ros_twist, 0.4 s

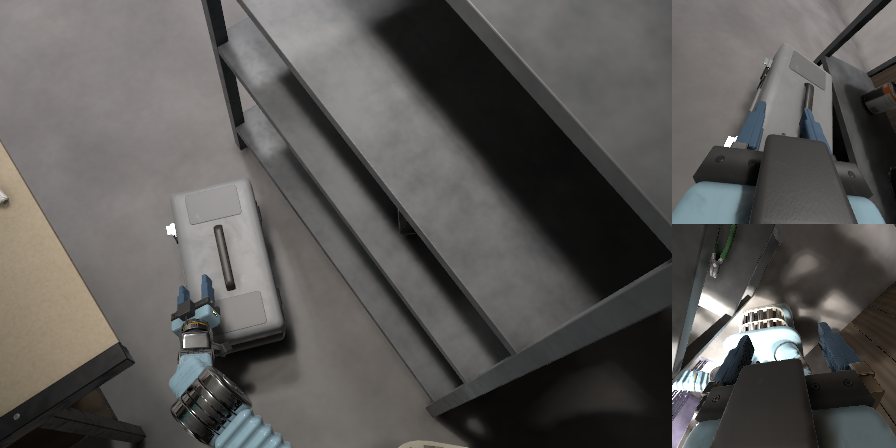R 424 -202 839, 0 0 -100, 0 -100 0, 94. L 504 659 243, 82 30 -48, 49 -80 35, 50. Camera 163 321 1743, 34 3 -94, 17 -98 3

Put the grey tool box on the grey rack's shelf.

right_twist: {linear: {x: 0.000, y: 0.000, z: 0.000}, angular: {x: 0.00, y: 0.00, z: 0.00}}
right_gripper: {position: 0.094}
left_twist: {linear: {x: 0.110, y: -0.083, z: 0.023}, angular: {x: 0.50, y: 0.31, z: -0.22}}
left_gripper: {position: 0.050}
